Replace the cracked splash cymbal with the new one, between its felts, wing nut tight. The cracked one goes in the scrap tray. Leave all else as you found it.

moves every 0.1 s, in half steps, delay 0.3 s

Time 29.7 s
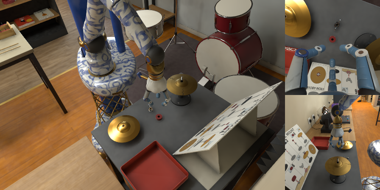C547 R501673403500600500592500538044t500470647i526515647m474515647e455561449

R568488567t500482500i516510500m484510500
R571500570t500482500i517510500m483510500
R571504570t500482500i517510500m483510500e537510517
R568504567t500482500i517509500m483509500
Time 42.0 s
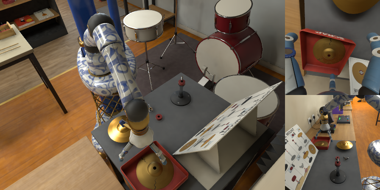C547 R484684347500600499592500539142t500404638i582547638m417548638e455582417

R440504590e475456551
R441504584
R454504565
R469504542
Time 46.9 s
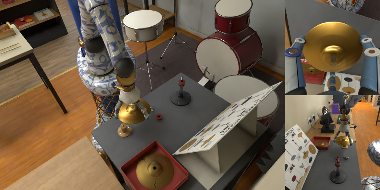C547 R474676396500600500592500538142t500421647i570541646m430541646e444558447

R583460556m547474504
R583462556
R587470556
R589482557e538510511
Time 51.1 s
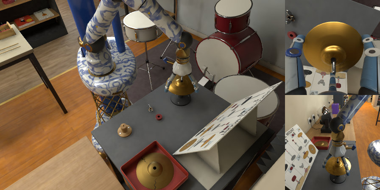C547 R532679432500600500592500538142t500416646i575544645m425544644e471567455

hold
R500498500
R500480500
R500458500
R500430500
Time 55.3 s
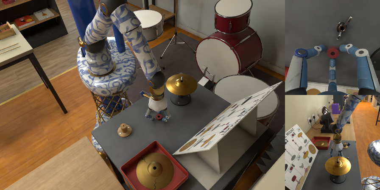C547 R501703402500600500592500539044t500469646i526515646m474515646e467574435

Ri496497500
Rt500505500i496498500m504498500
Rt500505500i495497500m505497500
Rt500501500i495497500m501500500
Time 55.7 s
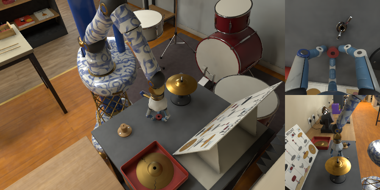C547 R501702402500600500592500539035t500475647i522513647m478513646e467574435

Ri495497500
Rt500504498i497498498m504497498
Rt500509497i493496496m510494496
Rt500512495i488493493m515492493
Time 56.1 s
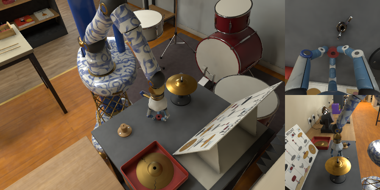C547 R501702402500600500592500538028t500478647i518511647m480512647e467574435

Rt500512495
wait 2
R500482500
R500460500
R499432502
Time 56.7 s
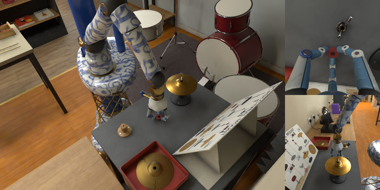C547 R501702402500600500592500539027t500479647i518511647m481511647e467574435

R500410500
R500398500
R500392500
R505392503
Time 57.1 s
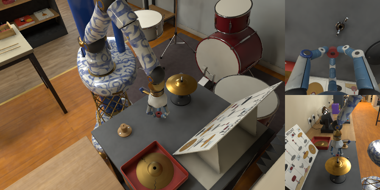C547 R501694402500600500592500538027t500479647i519511647m481511647e463569439

R513396513
R536420536
R559446559
R575470572
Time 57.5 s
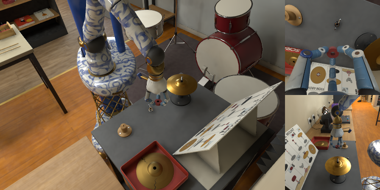C547 R501671402501600500592500538027t500479647i519511647m481511647e453560448

R577486576e533506522
R577494578
R576496577
R562500561t500510496i486491493m514494494
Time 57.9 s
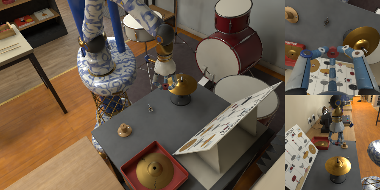C547 R513658413500600500592500538027t500479647i519511647m481511647e453558455

R547508548
R525518527
R509524508t500507497i489494495m510496496
R502516501
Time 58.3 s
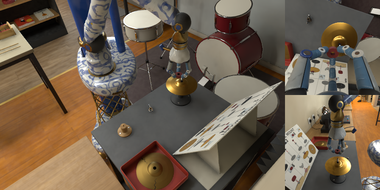C547 R529657429500600500592500538027t500479647i519511647m481511647e461561458

hold
hold
hold
hold
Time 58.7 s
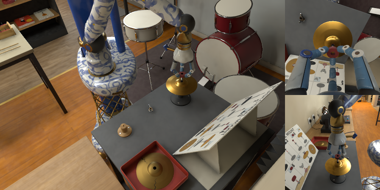C547 R533661433500600500592500538028t500479647i520511647m481512647e464562458

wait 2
R500506500
R497514501
R497520501
R500522500
R500522500
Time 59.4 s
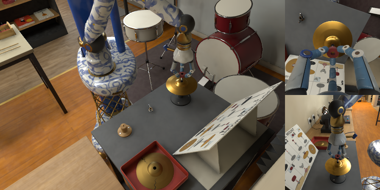C547 R533662433500600500592500538028t500479647i520511647m481512647e464562458

R500520500
R500516500
R500512500
hold
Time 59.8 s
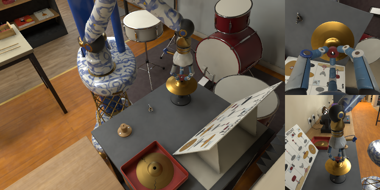C547 R532666433500600500592500538028t500479647i520511647m481512647e466563457

Rt500509497i486493494m510495496
Rt500510496i485492493m512494495
Rt500511496i484492493m513494495
hold
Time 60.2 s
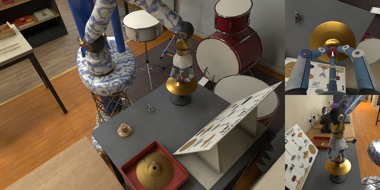C547 R532668433500600500592500538028t500479647i520511647m481512646e467564457

hold
R500500500
R500496500
R501496498
Rt501508497i486492494m512494495
R500502500t501507497i488493494m510495496
R500504500
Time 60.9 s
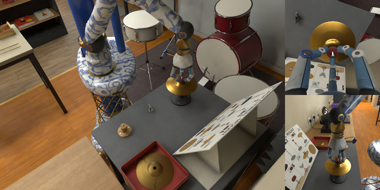C547 R532668433500600500592500538028t500480647i519511647m481512647e466564457

R500504500
R500504500
hold
hold
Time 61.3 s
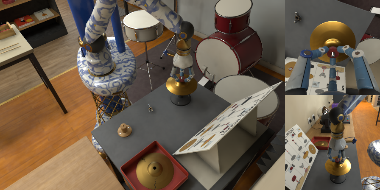C547 R533668433500600500592500538028t500479647i519511647m481512647e467564457

hold
R500502500
R500504500
R500506500
Rt500505498i490495496m507497497
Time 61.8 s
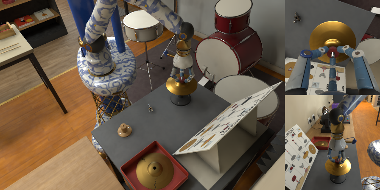C547 R533669433500600500592500538028t500479647i519511647m481512647e467564457

R500504500t500502499i497498499m503499499
Rt500499500i501500500m499500500
Rt500499500i501501500m499501500
Rt500498500i501501500m498501500
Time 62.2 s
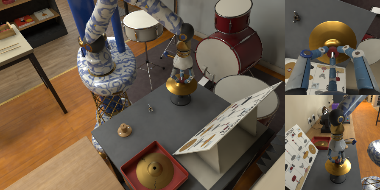C547 R533670432500600500592500538028t500479647i519511647m480512647e467565456

Rt500498500i502501500m498501500
Rt500494500i505503500m496503500
Rt500493500i506503500m495503500
Ri504502500
Rm498501500
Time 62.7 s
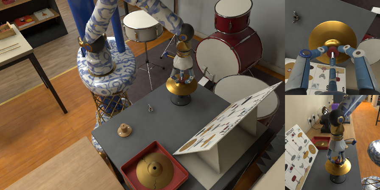C547 R533671433500600500592500538033t500477647i521513647m478513647e468565456

hold
R500496500
R500478500
R494460498t500501499i499499499m501499499
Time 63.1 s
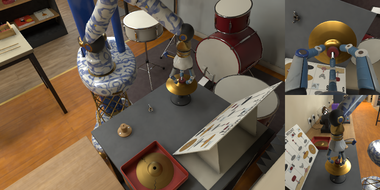C547 R533671433500600500592500538045t500470647i526515647m474516647e468565456

R473450489
R450452478t500501500
R426474467
R409496460
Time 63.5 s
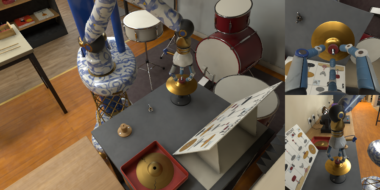C547 R531665432500600500592500538044t500470647i526515647m474515647e465563457

R401504458
R398508458
R403522459
R414542464
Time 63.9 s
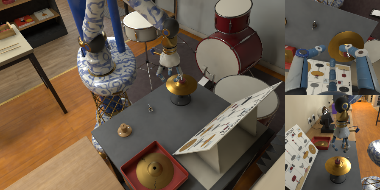C547 R514660425501600500592499538042t500471647i525514646m475515646e454557459

R442570475
R470592487
R489602495
R498596499
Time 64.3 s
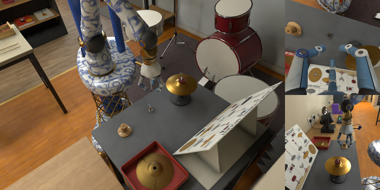C547 R494667417501600500592499538042t500471647i525514646m475515646e445555459

R502574501e547528469
R501548503
R499522502
R500506500
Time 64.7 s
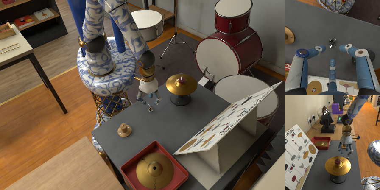C547 R492688416500600501592500538042t500471647i525514646m475515646e454560449

hold
hold
hold
hold
hold
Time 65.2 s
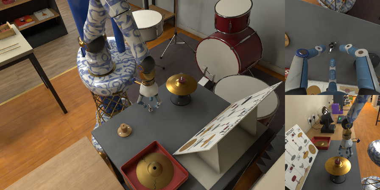C547 R492693416500600500592500538042t500471647i525514646m475515646e458563447

R500512500t500501499
R501524498t500505499i495498499m504497499
R501532498t500502500i499499500m501499500
R500534500t500501500i498499500m502499500
R499530502t500505499i494496498m506496498
R500522500t500501500i499500500m501500500
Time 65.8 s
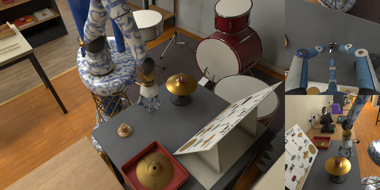C547 R492696416500600500592500538041t500472646i525514646m475515646e460564445

Rt500505499i495497499m505497499
R500502500t500497501i503502502m497502502
hold
Rt500503501i498499501m502499501
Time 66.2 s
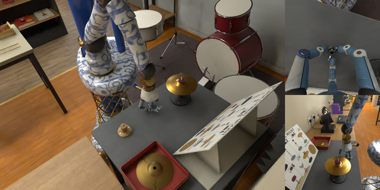C547 R492702416500600500592500539031t500476646i520511645m480512645e463568442

Rt500504500
Rt500505500i495497500
Rt500505500i495497500m504497500
Rt500505500i496497500m504498500
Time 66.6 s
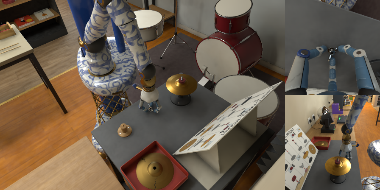C547 R492702416500600500592500539034t500475647i522513647m478513647e463568442

Rt500505500i495497500m504498500
Rt500505500i495497500m504498500
Rt500499500i495497500m504497500
Ri499500500m504497500
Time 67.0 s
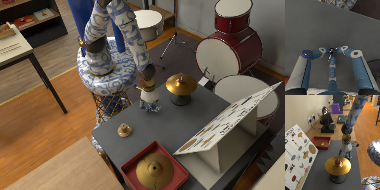C547 R492702416500600500592500539021t500482647i516509647m483510647e463568442

Ri500500499m505497500
Rm505497500
Rt500503499i495497498m503498498
Rt500507497i490494496m507496495
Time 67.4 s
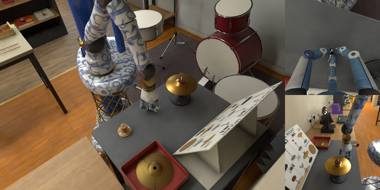C547 R492702416500600500592500539015t500483647i513507648m487507647e463568442

Rt500508497i489494495m508495495
hold
Rt500508497i491494495m508496496
hold
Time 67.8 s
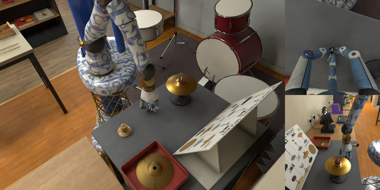C547 R492702416500600500592500539012t500483647i512507647m490506646e463568442

Ri490493494m508496495
Rt500508496
R500490500m509496495
R500472500t500509496
R500446500i489492494
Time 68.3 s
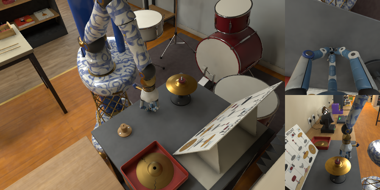C547 R492702416500600500592500539011t500484646i511507646m490505646e463568442

R500420500
R500402500t500509496i488491493m510495494
R500394500
R504390501
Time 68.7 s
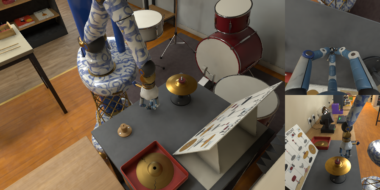C547 R492696416500600500592500538010t500484646i511507646m490505646e460564445

R509392504
R532408514
R566436527
R591462537
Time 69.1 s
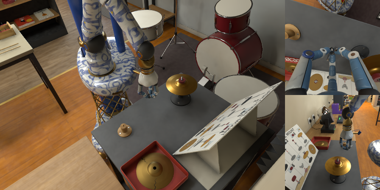C547 R492673416501600500592500538010t500484646i510507646m490505646e447556456

R600482541
R601492544
R601496544
R594500539e560526497
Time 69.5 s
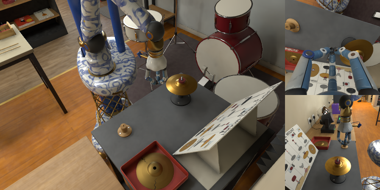C547 R505658421500600500592500538010t500484646i510507646m490505646e446555461

R575504531e552524501
R550512522i488490492m510496495
R522522510
R506520502
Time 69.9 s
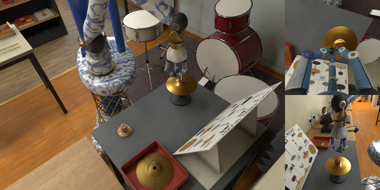C547 R527657430499600500592501538010t500484646i510507646m490505646e459560458

R500510500
hold
hold
hold
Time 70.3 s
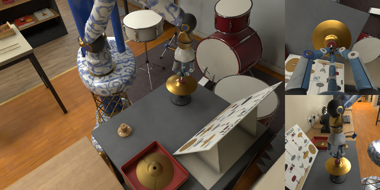C547 R534661433500600500592500538010t500484646i510507646m490505646e465563458

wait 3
R499502502
R499506502
R499508502
R500506500t499510496m509497496
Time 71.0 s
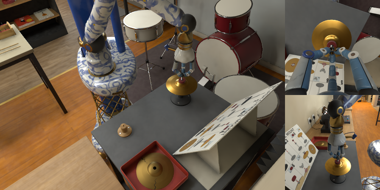C547 R534661433500600500592500538010t500484646i510507646m490505646e465563458

R500506500
R500506500
R500504500
Rt499508496i490490493m508498496
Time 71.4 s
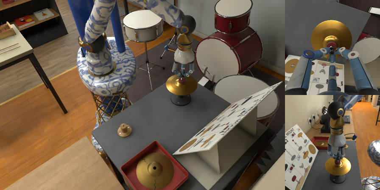C547 R534663433500600500592500538010t500484646i510507646m490505646e465563458

Rt499507497i492491494m506498497
Rt499507497
Rt499507497
Rt499507496
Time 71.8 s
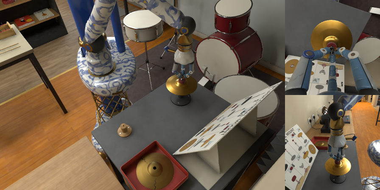C547 R534663433500600500592500538010t500484646i510507646m490506646e466563458

hold
hold
R500506500
R500510500
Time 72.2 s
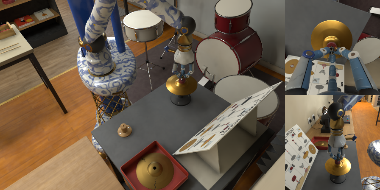C547 R534663433500600500592500538011t500484646i511506646m490506646e466563458

R500512500
R498512499
hold
hold
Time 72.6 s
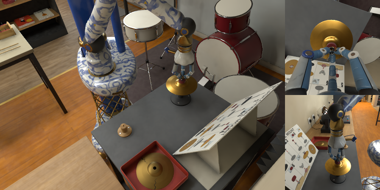C547 R534665433500600500592500538011t500483646i511506646m490506646e466564457

hold
R499500502t500504499i495496498m503499499
Rt500499500i500499500m501500500
Ri501500500m499501500
Rt500498500i502501500m499501500
Rt500498500i502501500m498501500
Rt500497500i503501500m498502500
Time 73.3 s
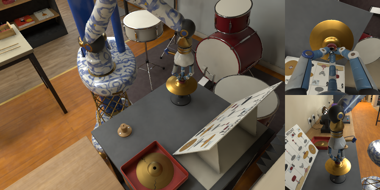C547 R534666433500600500592500538012t500482647i511507647m490506646e466564457

Rt500492500i510505500m489507500
Rt500494500m489507500
Rt500497500i507504500m492505500
Rm497502500
R504498501t500496500i505503500m496502500
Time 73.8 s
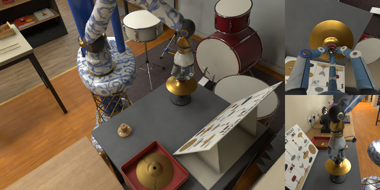C547 R534666433500600500592500538025t500476647i517510646m484510646e467564457

R511494505t500490500i509505500m491505500
R515492510t500485500i513508500m487507500
R517492514t500486500i513507500m487507500
R513494516i509505500
